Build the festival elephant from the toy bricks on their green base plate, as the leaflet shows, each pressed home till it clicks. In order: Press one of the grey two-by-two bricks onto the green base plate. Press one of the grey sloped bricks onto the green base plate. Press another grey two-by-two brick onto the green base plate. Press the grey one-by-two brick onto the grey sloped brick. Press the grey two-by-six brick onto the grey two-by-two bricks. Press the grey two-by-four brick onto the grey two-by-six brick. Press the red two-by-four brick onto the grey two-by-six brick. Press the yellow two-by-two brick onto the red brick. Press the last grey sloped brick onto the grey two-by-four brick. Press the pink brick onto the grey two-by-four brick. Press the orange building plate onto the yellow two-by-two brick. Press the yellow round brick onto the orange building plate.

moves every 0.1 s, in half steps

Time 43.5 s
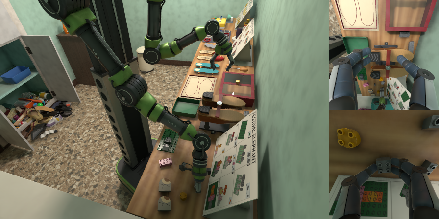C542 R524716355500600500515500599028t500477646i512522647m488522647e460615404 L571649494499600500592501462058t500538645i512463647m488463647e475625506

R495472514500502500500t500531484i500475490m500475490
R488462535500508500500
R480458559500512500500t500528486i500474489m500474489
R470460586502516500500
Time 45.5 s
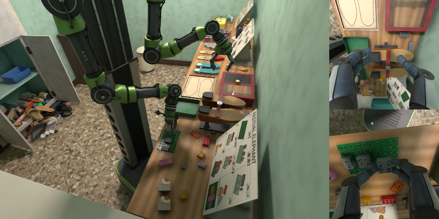C542 R496709434501600503531497595025t500480644i512522647m488522647e422626424 L571649494499600500592501462058t500538645i512463647m488463647e475625506

R491522517t500527488
R496514506
R498508502
R498506500
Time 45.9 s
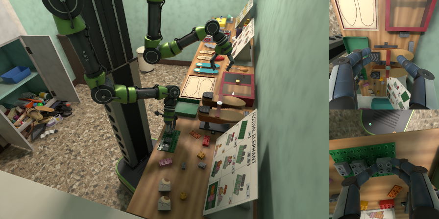C542 R495712436502600505531495595025t500480644i512522647m488522646e422626424 L571649494499600500592501462058t500538645i512463647m488463647e475625506

hold
hold
hold
hold
R502504500500498502500
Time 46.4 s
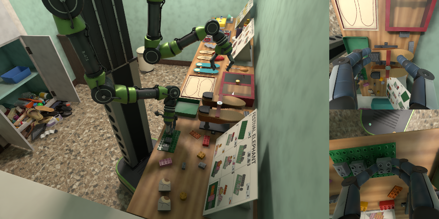C542 R495712436502600505531495595025t500480644i512522647m488522646e422626424 L571649494499600500592501462058t500538645i512463647m488463647e475625506

R504508500500496502500
R504510500
R502508500
R500508500
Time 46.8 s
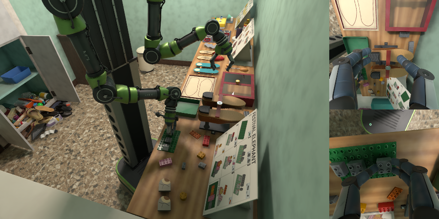C542 R495714436501600505530495595025t500480644i512522647m488522646e424626425 L571649494499600500592501462058t500538645i512463647m488463647e475625506

R500508500
R498514500
R498520500
R498526500
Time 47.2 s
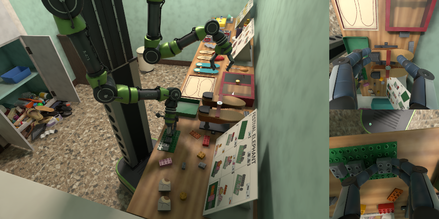C542 R496715436501600505530495595025t500480644i512522646m488522646e425626425 L571649494500600500592501462058t500538645i512463647m488463647e475625506

R498528500t500529485i500475490m500475490
hold
hold
R498516500
